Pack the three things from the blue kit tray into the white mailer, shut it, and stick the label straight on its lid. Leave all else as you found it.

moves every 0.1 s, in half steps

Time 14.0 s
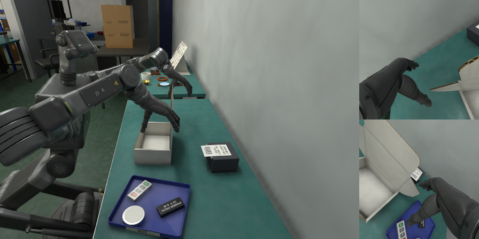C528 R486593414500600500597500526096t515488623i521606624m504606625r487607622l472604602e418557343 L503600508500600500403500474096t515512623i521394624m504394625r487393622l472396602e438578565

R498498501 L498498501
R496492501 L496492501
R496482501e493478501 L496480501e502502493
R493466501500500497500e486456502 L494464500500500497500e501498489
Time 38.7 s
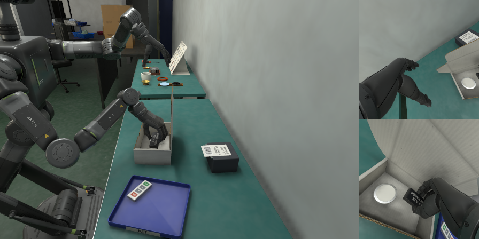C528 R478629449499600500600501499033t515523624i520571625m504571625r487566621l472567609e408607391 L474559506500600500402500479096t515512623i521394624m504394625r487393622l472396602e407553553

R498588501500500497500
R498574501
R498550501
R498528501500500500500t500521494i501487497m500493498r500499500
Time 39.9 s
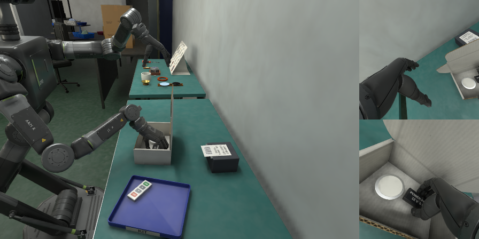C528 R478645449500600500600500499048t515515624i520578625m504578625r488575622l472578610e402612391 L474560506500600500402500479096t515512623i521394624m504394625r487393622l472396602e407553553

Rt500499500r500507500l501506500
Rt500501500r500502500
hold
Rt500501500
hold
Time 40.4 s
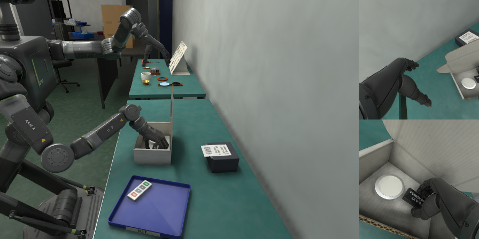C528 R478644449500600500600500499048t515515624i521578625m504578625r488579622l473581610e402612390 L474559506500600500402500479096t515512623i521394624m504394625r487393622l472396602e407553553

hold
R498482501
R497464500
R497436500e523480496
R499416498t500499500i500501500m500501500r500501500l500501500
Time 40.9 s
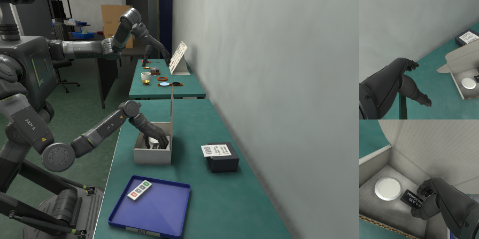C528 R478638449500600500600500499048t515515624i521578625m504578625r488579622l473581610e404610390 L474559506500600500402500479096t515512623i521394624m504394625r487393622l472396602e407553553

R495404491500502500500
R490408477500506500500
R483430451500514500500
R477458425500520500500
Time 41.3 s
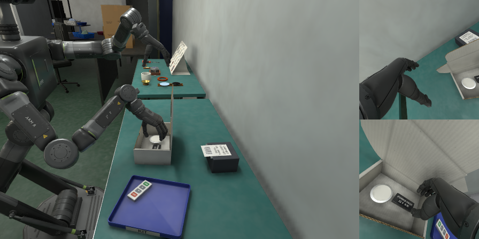C528 R476621444501600500600499494049t515515624i521579625m504579625r488580622l473582610e408606388 L474559506500600500402500479096t515512623i521394624m504394625r487393622l472396602e407553553

R475486402498528501500
R478502389498532501500
R484516384500534500500e455496433
R488526383500534500500e452494433
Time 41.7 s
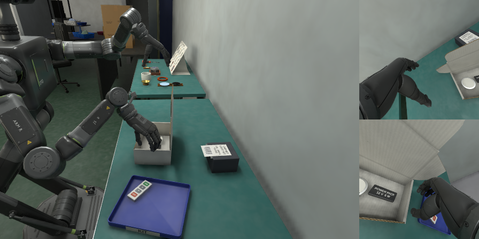C528 R472620422501600500596499473050t515514624i521579625m504579625r488580622l473582610e400605375 L474559506500600500402500479096t515512623i521394624m504394625r487393622l472396602e407553553

R491534386500534500500
R492538390500534500500
R491540402498532501500
R490538416498526501500
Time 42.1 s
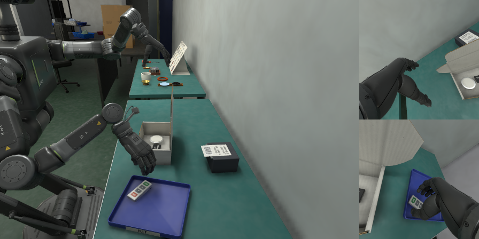C528 R471627402500600501589500454050t515514624i521579625m504579625r488580622l473582610e390605364 L474559506500600500402500479096t515512623i521394624m504394625r487393622l472396602e407553553

R490526440498518501500
R492514467499510498500
R495504488499506498500
hold
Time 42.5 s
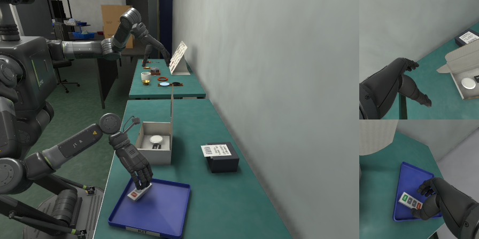C528 R470633391500600500583500444050t515514624i521579625m504579625r488580622l473582610e386605361 L474559506500600500402500479096t515512623i521394624m504394625r487393622l472396602e407553553

hold
hold
hold
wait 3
R498506501
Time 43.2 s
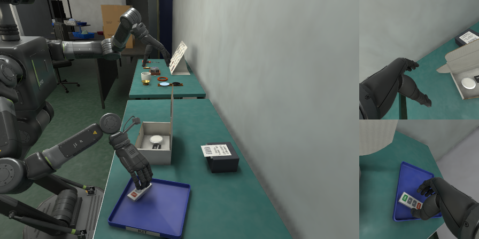C528 R470633391500600500582500443050t515514624i521579625m504579625r488580622l473582610e386605361 L474559506500600500402500479096t515512623i521394624m504394625r487393622l472396602e407553553

R500518500
R500534500
R502542499500502500500
R500542500
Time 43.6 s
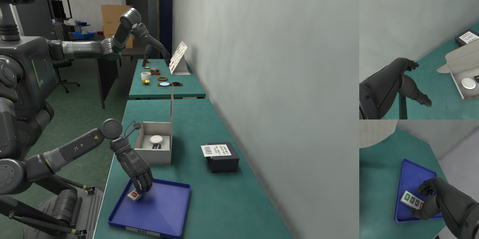C528 R470639391500600500582500443050t515514624i521579625m504579625r488580622l473582610e384606362 L474559506500600500402500479096t515512623i521394624m504394625r487393622l472396602e407553553

R498532501t500503500i500497500m500497500r500497500l500499500
R497516503t500509500i500492500m500492500r500491500l500494500
R498506501t500512500i500488500m500488500r500488500l500490500
Rt500511500i500488500m500488500r500487500l500490500
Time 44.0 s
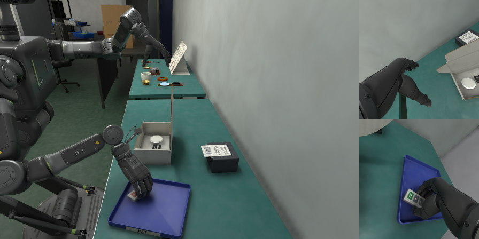C528 R470644391500600500582500443036t515521624i521572625m504572625r488572622l473577610e383608363 L474559506500600500402500479096t515512623i521394624m504394625r487393622l472396602e407553553

Rt500503500i500498500m500499500r500494500l500490499
Rt501510498i500497499m500500499r500498499l500495500
Rt501523494i499492497m500498498r500497499
Rt502530490i499486496m500494497r500496499
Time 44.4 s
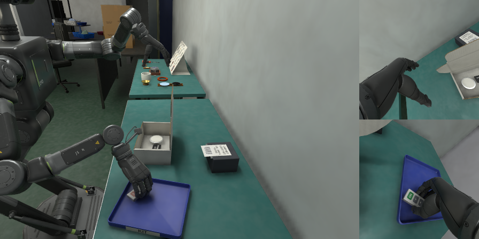C528 R470644391500600500582500443034t516522624i521571626m504571625r487569622l472568610e383608363 L474559506500600500402500479096t515512623i521394624m504394625r487393622l472396602e407553553

R496492501t501528491m500493498
R496482501t501528491i500483496m501491498l500498500
R498464504500498500500r501495498e512486492
R501446510500496500500t500527491i500482495e519482494
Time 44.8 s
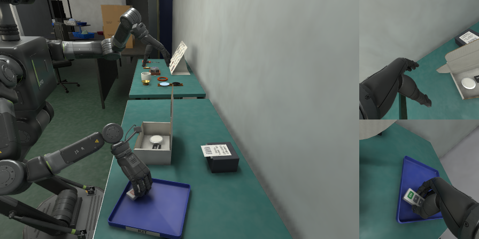C528 R470641391500600500582500443032t516524624i521571626m504570625r487569622l472567610e384607363 L474559506500600500402500479096t515512623i521394624m504394625r487393622l472396602e407553553

R502432527500492500500m500491497e527484500
R505428549500484500500
R508428573500476500500i499483495r500497499
R511436594500472500500
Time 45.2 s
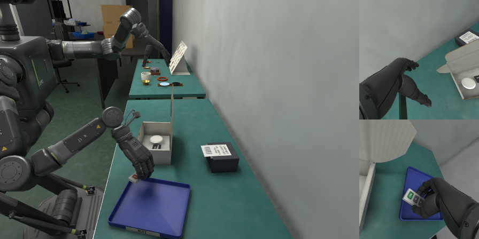C528 R472628399500600500588500452032t516523624i521570625m504570625r487569622l472566610e391604364 L474559506500600500402500479096t515512623i521394624m504394625r487393622l472396602e407553553

R511446607500468500500
R512456617500466500500
R512468620500464500500
R512482623500466500500
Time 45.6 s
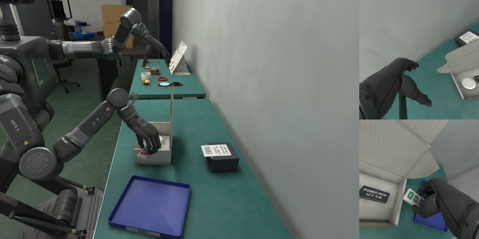C528 R474619422500600500596500474032t516523624i520570625m504570625r487569622l472566610e402604376 L474559506500600500402500479096t515512623i521394624m504394625r487393622l472396602e407553553

R512492617502468499500
R511500610502470499500t499528491e536498559
R509504593500476500500
R505504570500482500500
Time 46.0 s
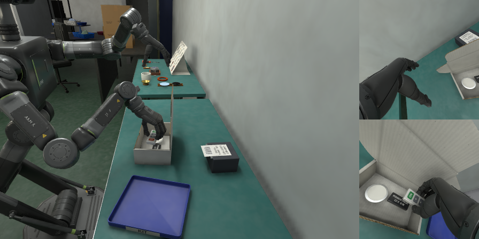C528 R477619444500600499600500494032t515523624i520570625m504570625r487570622l472566610e410604388 L474559506500600500402500479096t515512623i521394624m504394625r487393622l472396602e407553553

R503504543502488499500
R500500518
hold
R497498500
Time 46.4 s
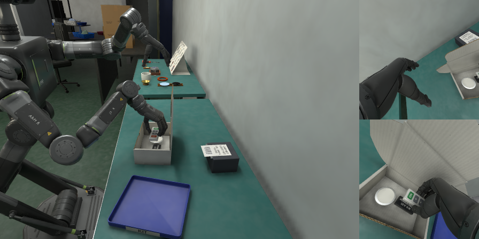C528 R478619450500600500600500499032t515523624i520570625m504570625r487570622l472566610e411604392 L474559506500600500402500479096t515512623i521394624m504394625r487393622l472396602e407553553

hold
hold
hold
R498516501
R500540500
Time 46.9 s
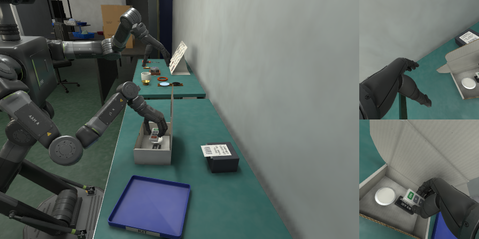C528 R478622450500600500600500499032t515523624i520570625m504570625r487570622l472566610e410605392 L474559506500600500402500479096t515512623i521394624m504394625r487393622l472396602e407553553

R498568501
R500582500
R498574501
R497552500
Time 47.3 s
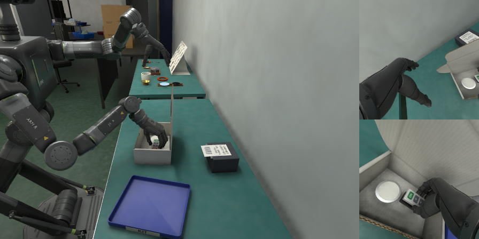C528 R478637450500600500600500499032t515523624i520570625m504570625r487570622l472566610e405610391 L474559506500600500402500479096t515512623i521394624m504394625r487393622l472396602e407553553

R498526501
R498510501t499521494i500488497m500494498r501497499
Rt499507498i500496499m500498499r500499500
Rt500499500i500501500m500501500r500501500l500501500
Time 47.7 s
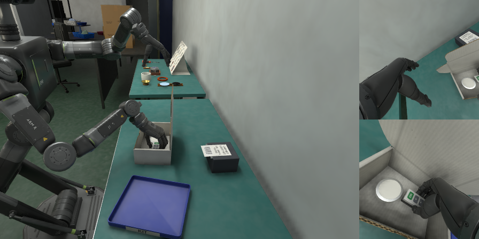C528 R478640450500600500600500499034t515522624i521571625m504571625r487570622l472566610e404611391 L474559506500600500402500479096t515512623i521394624m504394625r487393622l472396602e407553553

Rt500499500m500501500r500501500l500502500
Rt500499500i500502500m500502500r500502500l500503500
Rt500499500i500502500m500502500r500503500l500503500
Rt500495500i500506500m500505500r500506500l500507500
Rl500511500
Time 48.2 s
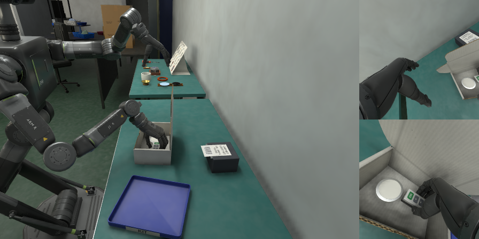C528 R478640450500600500600500499040t515519624i521574625m504574625r487574622l472570610e404611391 L474559506500600500402500479096t515512623i521394624m504394625r487393622l472396602e407553553

Rt500497500i500503500
hold
Rl500501499
hold
hold
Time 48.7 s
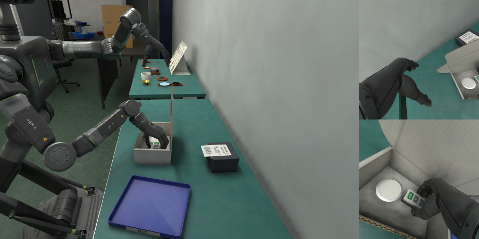C528 R478640450500600500600500499046t515516624i521577625m504577625r487577622l472579609e404611391 L474559506500600500402500479096t515512623i521394624m504394625r487393622l472396602e407553553

R497484500 L505508503493502498500t500495501i500505501m500506500r500506500l500504502
R497466500t500503500i500497500m500497500r500497500l500496500 L514522507483504499500t500489501i500511501m500511500r500511500l500508504
R497438500t500505500i500495500m500495500r500495500l500494500e523480499 L529546512468508496500t500489501i500512501m500512500r500512500l500508504
R497416497501500502500t500505500i501495500m500495500r500495500l500493500e529472496 L542564514455512494500t500487500i500512500m500512500r500512500
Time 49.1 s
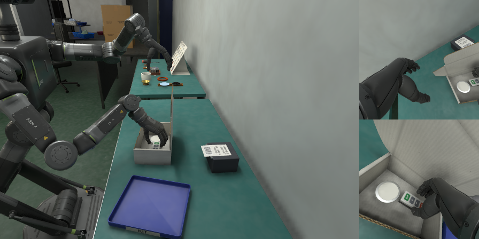C528 R478631449500600500600500499039t515519624i520574625m504573625r487574622l472575609e406609391 L478566506501599485401499484081t515501624i521406626m504405625r488405622l472403606e405558555

R490404482508500501500t500505500i501495500m500495500r500495500l500494500e521472482 L551580519445514495500t500488500i500511500m500512500r500512500l501506503
R483404465516500500500t500504500i500495500m500495500r500495500 L557586519439516495500t500488500i500511500m500512500r500512500l501509503
R476412436523500499500t500504500i500495500 L558590518438516493500t500487500i500511500m500512500r500512500l500514502
R479420415530500501500t501500500i500499500m500499500 L554584514442514492500t500488500i500512500m500512500r500512500l500515501
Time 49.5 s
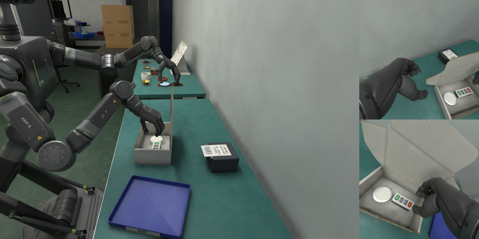C528 R475613441501599512600500499029t515524624i521568625m504568625r487568622l472570609e407605384 L490583509500584446400498496052t515487624i521420626m504420625r488419622l473416609e400576559

R485424401535500501500t501507499i500496499m500498499 L543568510452510494500t500490500i500512500m500512500r500512500l500512500
R498420398537500500500t500502500i500499500m500499500 L533552508464508495500t500491500i500511500m500511500r500511500l500511500
R514422397537500500500t500504499i500497499 L520528504480504496500t500492500i500506500m500505500r500505500l500505500
R529428403538500501500t500508498i500495499m500497499 L507510502493502498500t500498500i500504500m500504500r500504500l500505500
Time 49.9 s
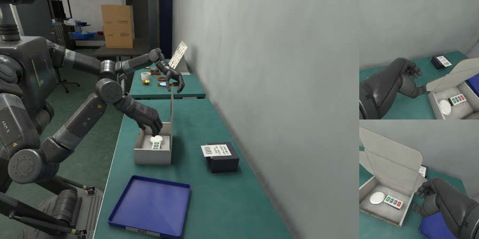C528 R476598421500593537600500499024t516528624i521566625m504567625r487568622l472570609e400601369 L496592509499571430400500501029t515476624i521432626m504431625r488431622l472428609e398583555

R547440411543500500500t500499500i500501500m501500500 Lt500497500
R560456423543500500500m500501500 Lt500497499i500503499
R569480442541502499500 Lt500498500i500500499
R569500461536502498500 Li500499500
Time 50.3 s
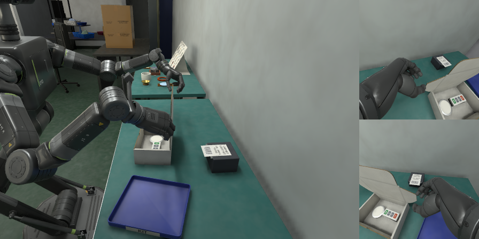C528 R487590408500580560600501499025t515527624i521567625m504567625r487568622l472570609e400598366 L497592509499571430400500501025t515473624i521434625m504433625r488432622l473430609e399583554

R554514480526502499500
R534512494516500500500
R514506501507500499500
Li500501500
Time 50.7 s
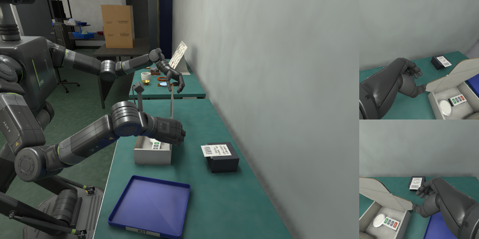C528 R495592406500571571600501499026t515527624i521567625m504568625r487568622l472570609e403598370 L497592509499571430400500501026t515474624i521432625m504433625r488432622l473430609e399583555

R497498500
hold
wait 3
L494496502
hold
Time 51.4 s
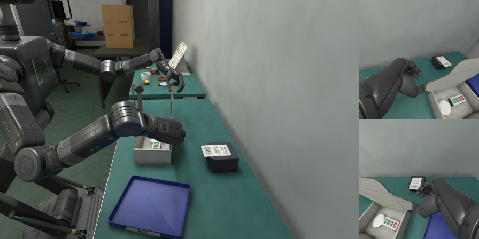C528 R495592406500571571600500499026t515527624i521567625m504568625r487568622l472570609e403598370 L496592509499571430400500501026t515474624i521433625m504433625r488432622l473430609e398583555

hold
hold
R498504510 L499506493
R499514520t500502500i500498500m500498500r500497500l500497500 L498516483497500500500t500497500i500503500m500503500r500503500l500503500
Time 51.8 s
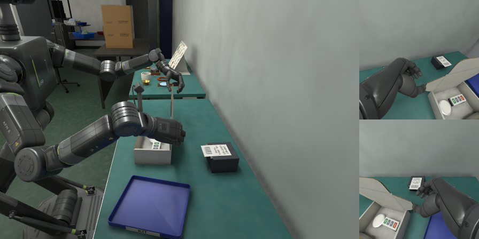C528 R495593407500571570600500499026t515527624i521567625m504568625r487568622l472570609e403599370 L496593508499571430400500501026t515474624i521433625m504433625r488433622l473430609e398584555

R498526534502500499500i500499500m500499500 L496528471t500495499i500502499m500501499
R499532541t500507499i500497500m500498500r500495500l500495500 L497534466t500498500i500502500m500502500r500502500l500502500
R499534541t500503500i500497500m500496500r500496500 L497534463r500504500l500504500
R498530534t500503500i500496500m500495500l501497500 L498530467t500495499i500503500m500502500r500503500l500504500
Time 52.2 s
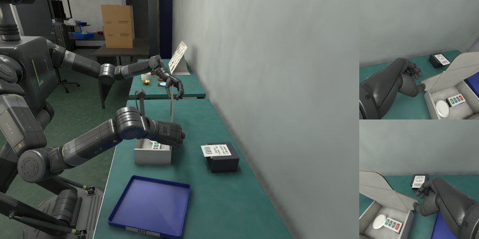C528 R496599413501571571600500499019t515531623i521564625m504565625r487563622l472565609e402603373 L496599502499570429400500501021t515471624i521435625m504435625r488436622l472433609e398588551

R498520525t500499500i500499500m501500500 L497520479t500499500i500501500m500502500r500502500l500502500
R498512515t500508498i500496499m500499499 L497512487t500497500i500501500m500501500r500501500l500501500
R497504508t500499500i500501500m501500500 L496506495t501492498i500504499m500503499
Rt500504499i500497499m500497499 Lt500501500i501500500m500501500
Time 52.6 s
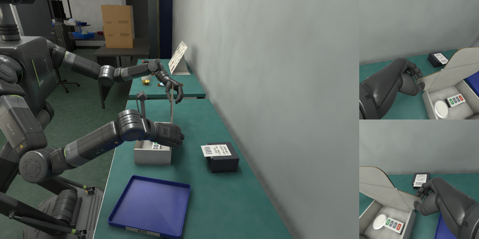C528 R496603417501570571600500499012t515535623i521561625m504563625r487562622l473564609e401605375 L496603499499570429400500501015t515467624i521437625m504437625r488438622l472436609e398589549

Rt501508498i500495499m500496500 Lt500494498i500504499m500502499
Rt500498502i500500501m500499501r500497500l500499500 L498496501t500493498i500504499m500502499r500504500l500505500
Rt499499502i500499501m500497501r500495500l500496500 Lt501487496i499507498m500504499
Rt499498502i500499501m500496500r500495500 Lt501488496i499506498
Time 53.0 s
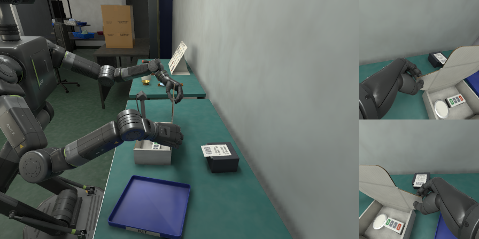C528 R496603417501570571600500499011t515534624i521560625m504560625r487559622l473562609e401605375 L496603499499570429400500501002t516458621i521443624m504440624r488442622l472440609e398589549

Rt500504500i500495500m500495500r500494500l500496500 Lt501491497i500505499m500503500r500502500
Rt500505500i500495500m500495500r500494500l500496500 Lm500502500r500502500l500501500
Rt500505500i500495500m500495500r500494500l500496500 Li500506498m500502499l500502500
Rt500504500i500495500m500495500l500496500 Lt501492497i499507498m500503499r500502500
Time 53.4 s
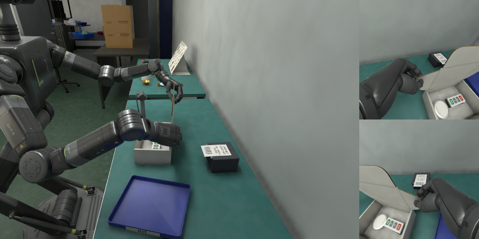C528 R496603417501570571600500499001t515539625i521555626m504554626r487552622l473557609e401605375 L496603499499570429400500501000t516457621i521444624m504442624r488444622l472442609e398589549

Rt500501500i500499500m500499500r500497500l500495500 Lr500502500l500502500
Rt501508497i499496498m500498498r500498500l500495500 Lt501491497
Rt501515494i499493497m500497498
Rt502519492i499491496m500495497 Lt501490497i500507498r500501500l500501500
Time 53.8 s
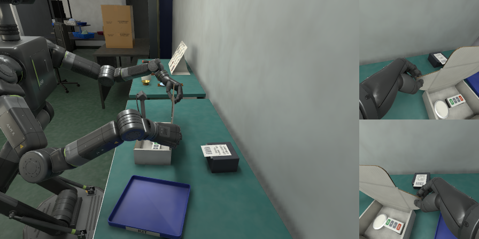C528 R496603417501570571600500499000t515541624i521554625m504554625r487550622l472552609e401605375 L496603499499570429400500501000t516457622i520444624m504443624r488445622l472443609e398589549

Rt502517493 Lt501490496m500503499
Ri499490496m500494497r501498499l500499500 Li500508497r500501500l500501500
Lt501490496m500504499r500502500l500501500
hold
Ri500490496
R497496503500502500500 L496498501500496500500
R496496501500508500500 L496498501500492500500
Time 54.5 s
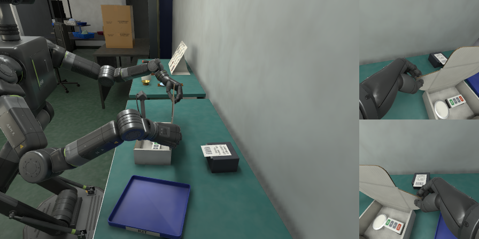C528 R496603417502571571600500498000t515541624i521554625m503554625r488550622l472551609e401605375 L496603499501570429400500499000t516457622i521444624m504443624r487447622l472445609e397590549

R494496502500516500500 L494498502500484500500
R491496502500526500500 L491498502500474500500
R489496502500534500500 L487498501500466500500
R484496503500538500500 L484498500500462500500
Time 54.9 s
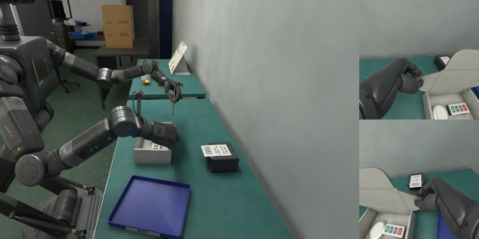C528 R495603417515571569598500479000t515541624i521553625m503554625r488550622l472551609e397608375 L495603499514571431402500480000t515457622i521445624m504443625r487447622l472445609e394594551

R483496505500540500500t501517493r500497498 L483500499498460501500
R481498506500540500500 L480500499498460501500t501489495r500502499l501501500
R480498507500542500500 L479500497500460500500e484526490
R478498508501542502500 L478500496500458500500e490514495
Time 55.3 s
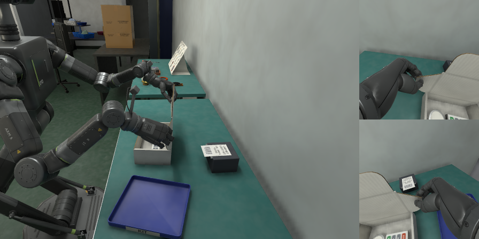C528 R492603417534571562588499452000t514540624i521553625m503555626r487552622l472551609e392614379 L493602498533570437411501454000t515458622i521445624m504442625r487445623l473445609e390600550

R477498510501542502500i499493497m501493497 L478500493498458501500t502488496r501504498e496510493
R478498511501542502500 L478500493498458501500e499512477
R478498514500542500500 L478500490498458501500
R479498516500540500500 L475498487498458501500
